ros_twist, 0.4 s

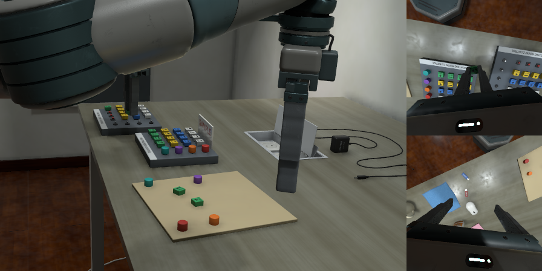R 673 -341 283, 0 0 -100, 29 96 0, 128. L 406 551 106, 0 -1 -100, -51 86 -1, 22. Base. Camera 491 -1001 534, 9 95 -31, 100 -7 5

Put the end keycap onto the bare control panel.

right_twist: {linear: {x: 0.000, y: 0.000, z: 0.000}, angular: {x: 0.00, y: 0.00, z: 0.00}}
right_gripper: {position: 0.128}
left_twist: {linear: {x: -0.096, y: 0.258, z: -0.009}, angular: {x: -0.01, y: 0.01, z: 1.29}}
left_gripper: {position: 0.000}
cmd_vel: {linear: {x: 0.000, y: 0.000}, angular: {z: 0.000}}
